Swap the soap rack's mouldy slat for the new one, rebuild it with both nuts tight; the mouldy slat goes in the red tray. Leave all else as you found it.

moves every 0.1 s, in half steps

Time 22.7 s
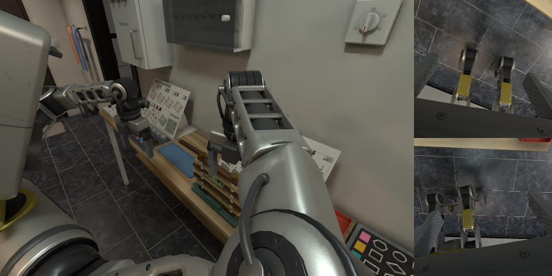C531 R516583336500600500583500445110e514538265 L440601395500600500583501444110e371561411

hold
B505500495
B517500481
B532499463
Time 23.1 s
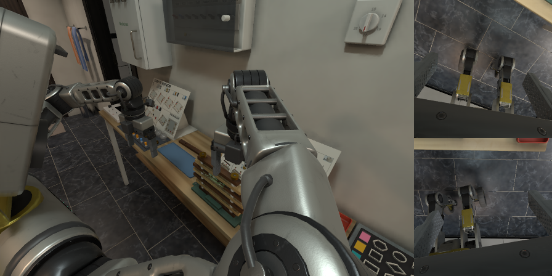C531 R519583336500600500581500442110e515538265 L445601397500600501581500441110e375561414

L506502503 B545498449
R504502499 B553497441
B555497439
B550497444
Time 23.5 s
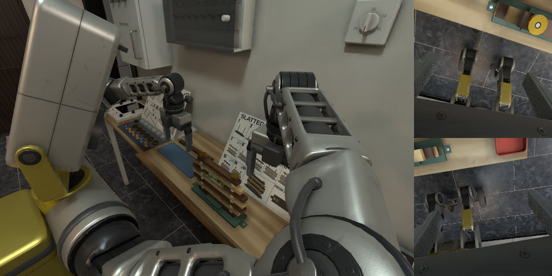C531 R538583333500600500570500428110e520538263 L477601406500600500569501428110e408561435

B539498455
B525499471
R496498499 B509500488
R496498501 L496498499
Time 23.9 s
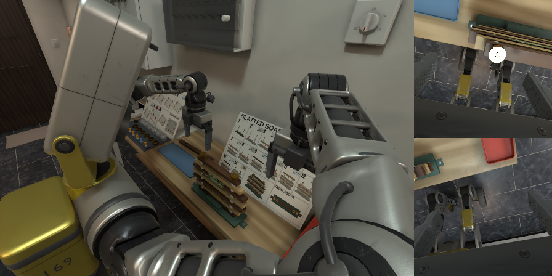C531 R546583330500600500564500423110e524538262 L490601408500600500564501423110e429561443

hold
hold
hold
hold
hold
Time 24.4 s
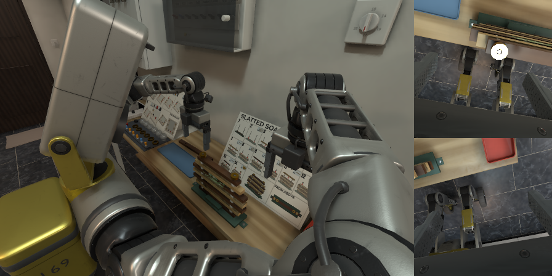C531 R545583330500600500564500424110e523538262 L489601408500600501564501423110e428561443

hold
R500498498
R501496496500504498500
R503494492502506498500
R506492491502508498500
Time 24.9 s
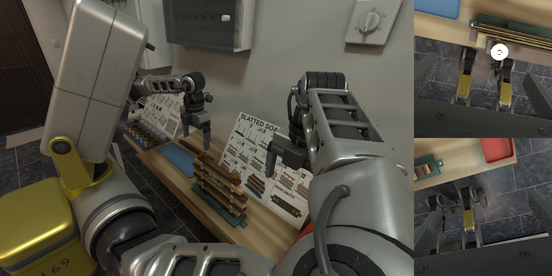C531 R546582329501600501562500422110e523538261 L489601408500600501564500423110e428561443

R506488487505508497500
R505486485505510497500e487498484
R505484483505514497500e483496483
R507482481505516495500e485500479
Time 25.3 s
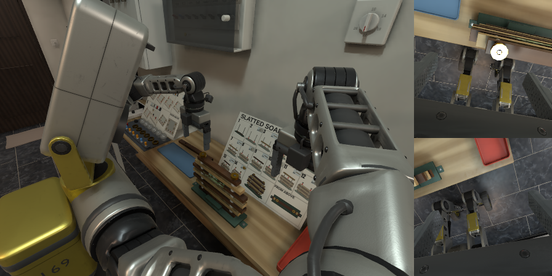C531 R547579326504600504555502416110e520538258 L489601408500600500564500423110e428561443

R508482477507516495500e486504475
R506480475507518495500e482506473
R507478473509520495500e480506472
R507478471511522496500e481508470
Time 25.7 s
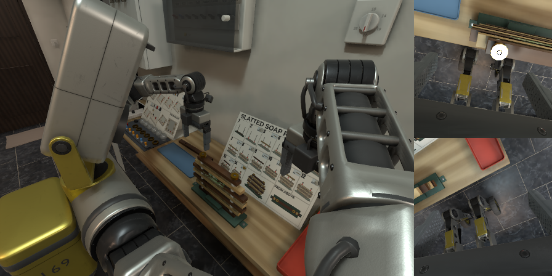C531 R548574320508599510543505410110e517539252 L489601408500600500564500423110e428561443

R506478466511524496500e481512468
R506478466511524496500e481516468
R504478466513524498500e479516466
R504480464514524498500e479520466
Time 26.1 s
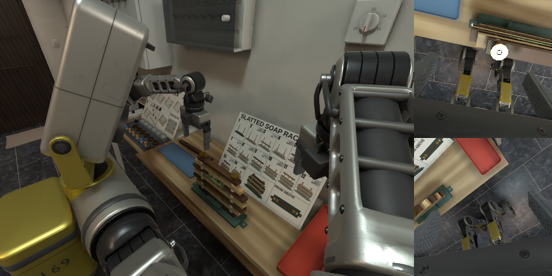C531 R549570313513598517525514404110e513543245 L489601408500600500564500423110e428561443

R502480464516526499500e479524466
R502482464516526499500e481528466
R500482465516526499500e483528467
R500486465518526501500e485532469
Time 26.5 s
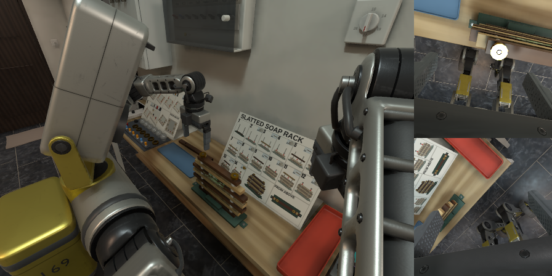C531 R550566305518595527507526404110e509549237 L489601408500600500564500423110e428561443

R499488467520526503500e485534471
R497488469520526503500
R497488471522524504500
R496490475522522504500
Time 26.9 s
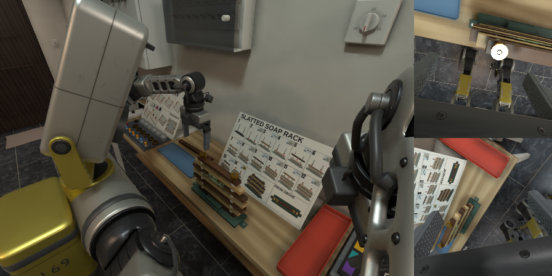C531 R549563298521590539488542410110e506558231 L489601408500600500564500423110e428561443

R497492479521522506500
R497492483521520506500
R496492485523518506500
R496494489523518508500e506544491
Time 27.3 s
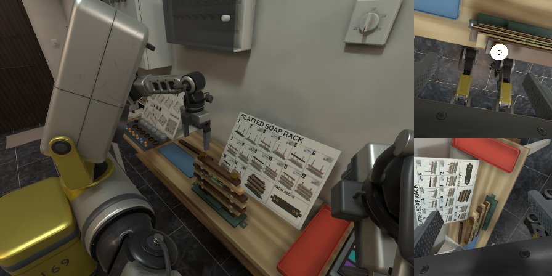C531 R549561295524583550473556421110e506567227 L489601408500600500564500423110e428561443

R495492493521516508500e513542496
R494490499519514507500e516536501
R494488501519512507500e520538503
R493488505519512507500e523532508
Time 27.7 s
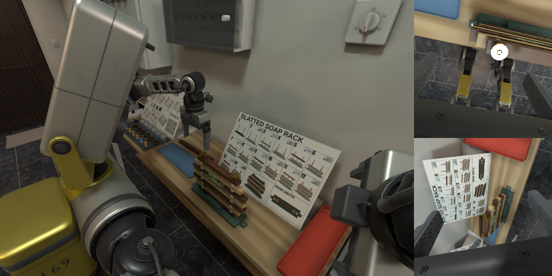C531 R547559295525576560462565434110e509576227 L489601408500600501564500423110e428561443

R491486507519510507500e525528510
R490482509517508507500e526524513
R490480512517508507500e526520513
R487478514515508507500e528514515
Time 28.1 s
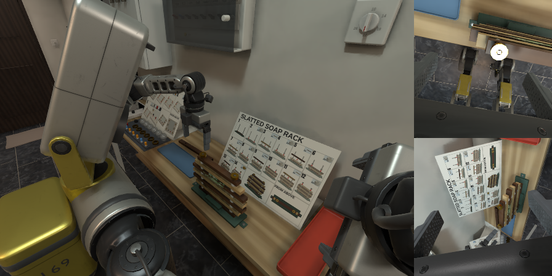C531 R545556297526570567455570445110e515581230 L489601408500600501564500423110e428561443

R485476514513508506500e528506517
R485474514511506504500e526500517
R483472515511506504500e526498517
R481470515512508502500e524492516
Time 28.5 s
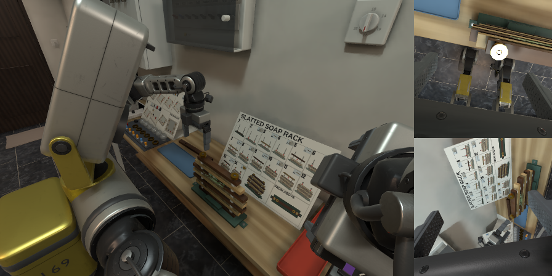C531 R542550300527564572450573454110e520582234 L489601408500600501564501423110e428561443

R480470513510508502500
R478468510510508502500
R478470512508506501500e519484519
R489488531492492497500e522474526
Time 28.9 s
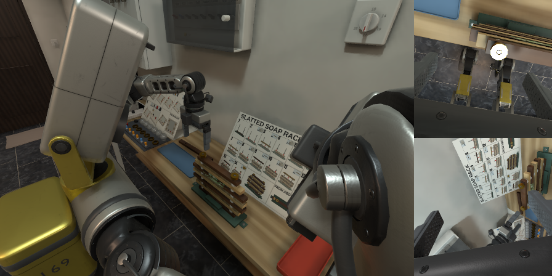C531 R537543302531559575446576462110e525579238 L489601408500600501564501423110e428561443

R505514554471470491500e526462535
R513530565459458489500e521456532
R512534561459458489500e517456531
R509534554463460490500e516454535
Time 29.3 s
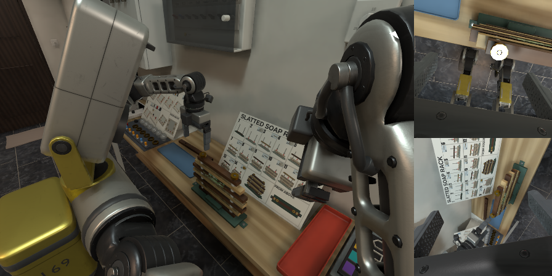C531 R539549316516577561469563429110e530570245 L489601408500600501564501423110e428561443

R508536550465462492500e514458535
R507534544465464492500e512460535
R508532536467468492500e508460534
R507532532468470495500e505462531
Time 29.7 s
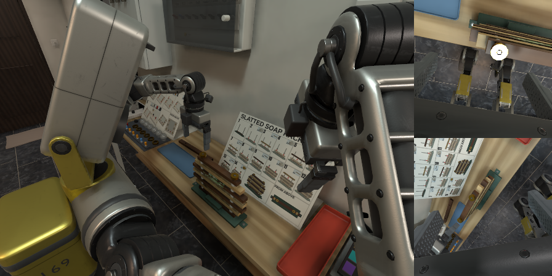C531 R541556325507590542493543410110e532561253 L489601408500600501564501423110e428561443

R506530525472472497500e503464529
R506526521474474498500e502466527
R507526515476476496500e500468526
R508524512476478496500e498472524
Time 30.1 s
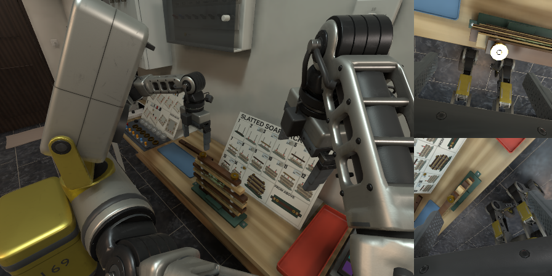C531 R542562329502597524512524404110e533554258 L489601408500600501564501423110e428561443

R509520510478480498500e496472522
R507516507482484499500e495474519
R508516503484486499500e495478517
R506514501484488499500e495480515
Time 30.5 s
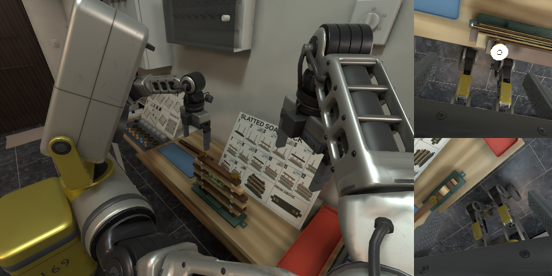C531 R544566330501599511525510404110e532548263 L489601408500600501564501423110e428561443

R506510501486488500500e496482513
R506508501490490500500e496486511
R504508499492492501500e496488510
R502506498492494501500e497490508
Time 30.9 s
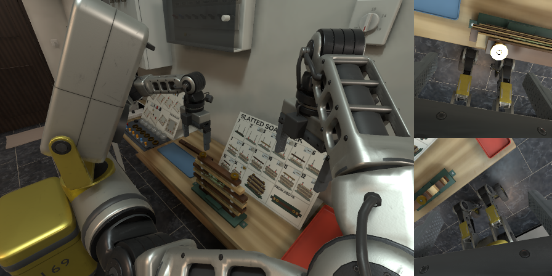C531 R545568330500600502531502405110e531545265 L489601408500600501564501423110e428561443

R502504500494496499500
R502502500496498499500
hold
hold
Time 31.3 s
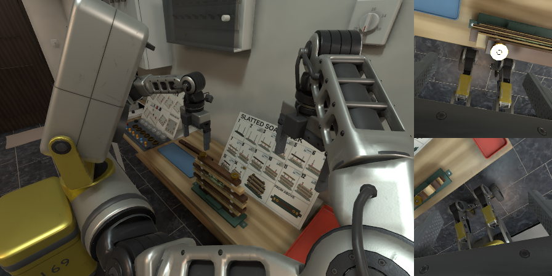C531 R545568330500600500533500405110e531544267 L489601408500600501564501423110e428561443

R493510515500502500460 L511498494500534500500
R482524533500506500460 L520498487500568500460
R468542557500512500460e501486529 L525504486500588500460
R456556578500518500470e500480545 L523510486500594500460
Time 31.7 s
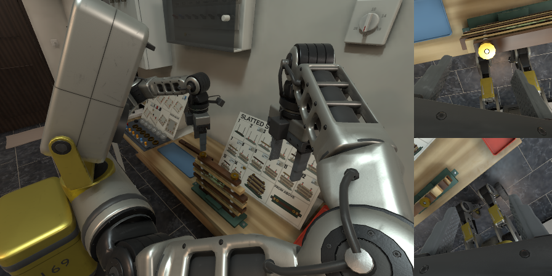C531 R540575339500600500526500404050e531543270 L493601405500600500518500402070e432563442

R450564591500524500500e504480560 L516520491500578500467
R447568596502526500500e504482572 L509528493500554500500
R447570598502528500500e500482581 L505520497500528500500
R447570596502528500500e497486589
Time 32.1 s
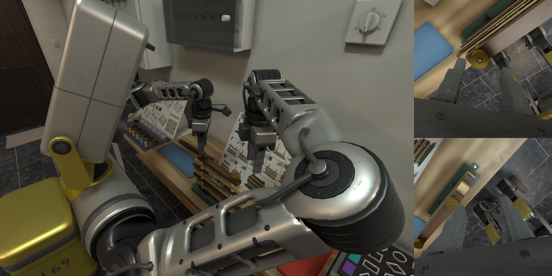C531 R529590360500600499507499400044e532538286 L495605404500600500484500401044e435567441

R451570587502524500500e495492586 L500502500
R457570574502518500500
R473560548502512500500
R488546522
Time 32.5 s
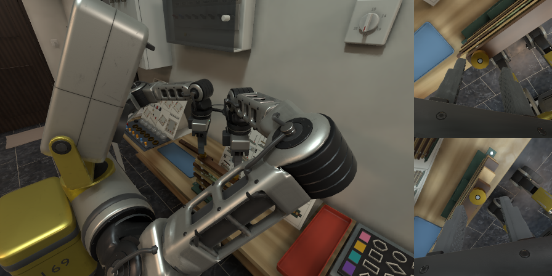C531 R521603373501600500495500400044e531538302 L495606404500600500484500401044e435567441

R497526506
hold
hold
hold
R501514506 L499514504
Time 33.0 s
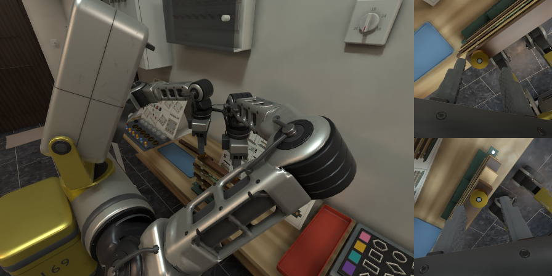C531 R521606374500600500495500400044e532539303 L495606404500600500484500401044e435567441

R502528511 L501528508
R501538508 L501540508
R499540504e504508511 L499540504
R500528502 L500528500
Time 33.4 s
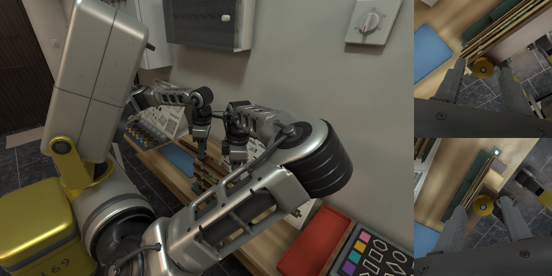C531 R521613375500600500495500400044e533541306 L495613405500600500484500401044e435571443

R500514500 L500512500
hold
hold
R500500500500500502460 L500500500498500500460
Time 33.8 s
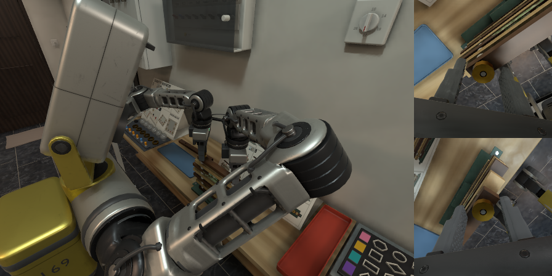C531 R521615375500600500495500400044e533542306 L495615405500600500484500401044e435571443

R500500500500500502460 L500500500498500500460
R500500500500500500465 L502500500500500500460
L502500500500500498490
R500498502500496500500 L502500500500494498490
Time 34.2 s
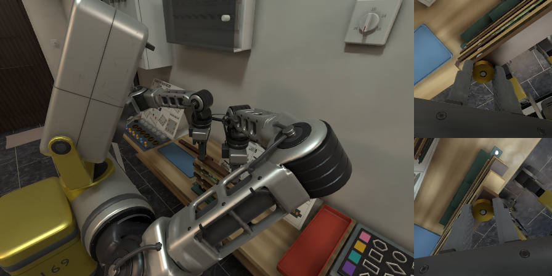C531 R521615375500600500495500400026e533542306 L495615405500600500484500401026e434572443

R500498502500466500500 L502500500500462500490
R500498502500432500500 L502500500500428500500e498486498
R500498500500416500500 L502500500500410500500
R500498500500414500500e511516498 L502500502500406500500
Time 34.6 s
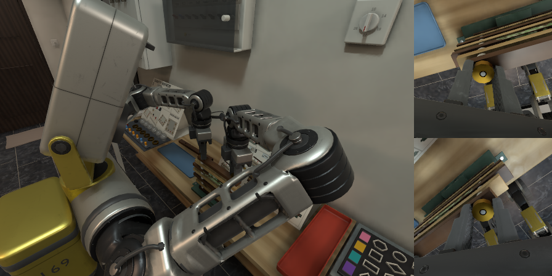C531 R521615375500600500535500406026e536545306 L495615405500600500527500404026e434570443

R500498500500416500500 L502500502500406500500
R500500500500416500500 L502500502500406500500
R500500500500416500500e510518500 L502500502500408500500
R502500500500422500500 L502500502500414500500
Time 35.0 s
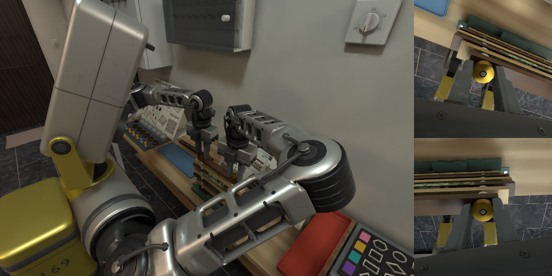C531 R521615375500600500583500445026e538549306 L495615405501600500582500443026e433568443

R502500500502452500500 L502500502500446500500e498488498
R502500500502482498500 L502500502500480500500
hold
R502500500500500500500
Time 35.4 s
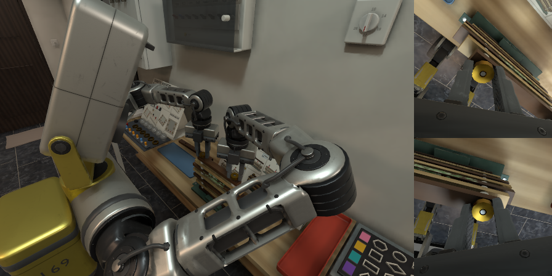C531 R521615375500600500594500465026e539551305 L495615405501600500593500463026e433566443

hold
R502500500500502500518 L500500502500498500518
hold
R500500500
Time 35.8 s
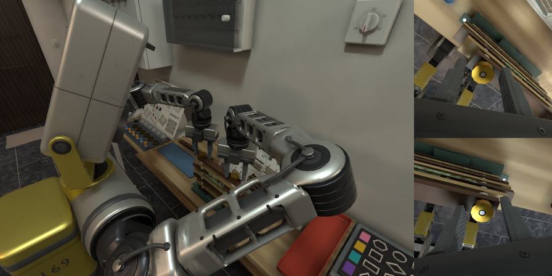C531 R522615375500600500593500464044e539551305 L495615405501600500593499464044e433566443

L500500500
R500500500
R509500495 L491500505500502502500
R516500491500502500500 L482500509
R509500483 L489500516500502500500
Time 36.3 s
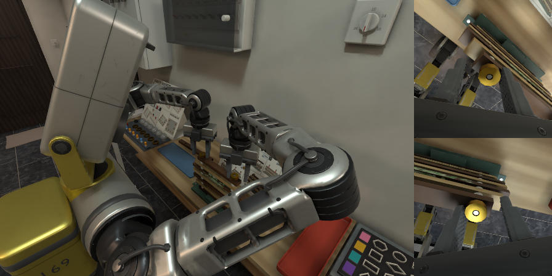C531 R523615374499600501593501463044e539551304 L493615406500600500593500463045e431566443

R498500475500502500500 L502500523
R503500472 L497500528500502500500
R513500472498504500500 L489500529500504500500
R524500478 L478500525
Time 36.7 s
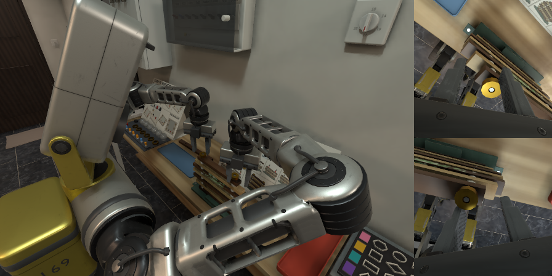C531 R523615369499600500593501463045e540551299 L493615411501600500592499462044e429568445

R533500485 L469500513502504502500
R533500498501504496500 L471500501
R531500507500506498500e498496502 L473500493500504502500
R525500520 L477500482
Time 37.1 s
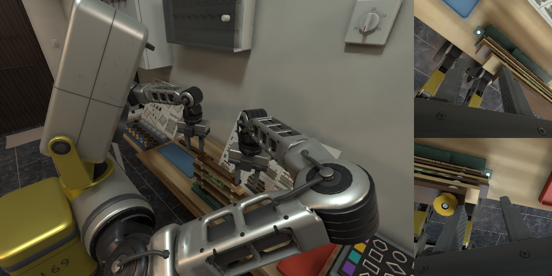C531 R530614368499600499592501460043e541552296 L487614413501600501592499461043e423568447

R517500529502504498500 L482500473498506502500
R511500530502504498500 L489500470
R507500530502504498500 L491500470
R499500530 L501500470498504500500
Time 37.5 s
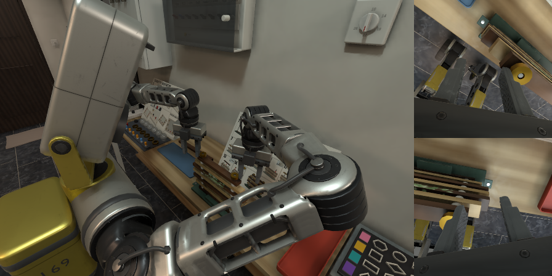C531 R533614373500600500591500458043e540552301 L484614407500600500591500459043e423567447

R489500529502504500500 L511500471
R478500525 L522500477498504500500
R471500515500502502500 L529500485500504500500
R469500503500502502500 L531500497e522492490
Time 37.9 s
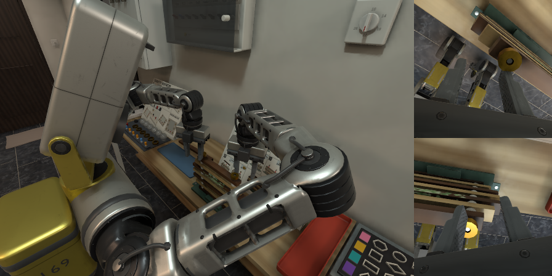C531 R529614378500600500590500456043e539552306 L487614403499600500590501455043e428567445

R468500495500502502500 L533500508500502498500
R469500480 L529500521
R477500470496500501500 L519500532502500498500
R487500467498502500500 L513500533
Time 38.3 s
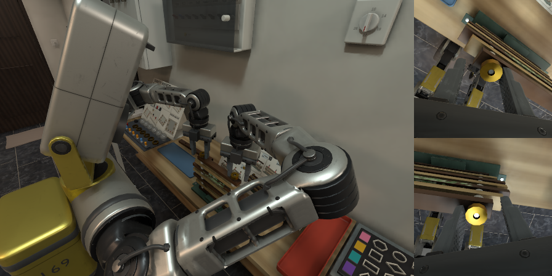C531 R523614374500600501589501454045e539551304 L493614406500600499589499454044e431567444

R491500468 L508500534502500500500
R499500469498502500500e500494474 L501500531502502500500
R509500471498504500500e500494474 L493500531502502500500
R522500475 L479500529502502502500
